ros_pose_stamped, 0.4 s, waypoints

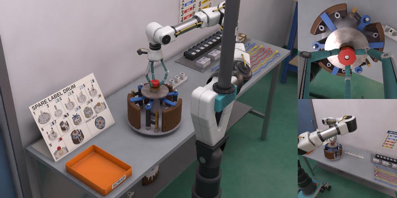R 470 -193 258, -1 -1 -100, -9 -100 1, 39, tips 0 -27 199, 22 14 198, -21 13 199. Base. Camera -717 1335 1463, 52 -65 -56, -78 -63 1
pose: {position: {x: 0.4696, y: -0.1930, z: 0.2576}, orientation: {x: 0.999, y: -0.046, z: -0.006, w: 0.005}}
gripper: {position: 0.0392}
thumb: {thumb_x: 0.0000, thumb_y: -0.0272, thumb_z: 0.1989}
index: {index_x: 0.0219, index_y: 0.0140, index_z: 0.1981}
middle: {middle_x: -0.0209, middle_y: 0.0134, middle_z: 0.1995}
base: {forward: 0.0000, left: 0.0000, turn_left: 0.000}

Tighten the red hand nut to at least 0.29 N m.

pose: {position: {x: 0.4694, y: -0.1903, z: 0.2581}, orientation: {x: 0.974, y: 0.228, z: -0.007, w: -0.001}}
gripper: {position: 0.0449}
thumb: {thumb_x: 0.0000, thumb_y: -0.0298, thumb_z: 0.1991}
index: {index_x: 0.0249, index_y: 0.0153, index_z: 0.1980}
middle: {middle_x: -0.0227, middle_y: 0.0147, middle_z: 0.1999}
base: {forward: 0.0000, left: 0.0001, turn_left: 0.000}
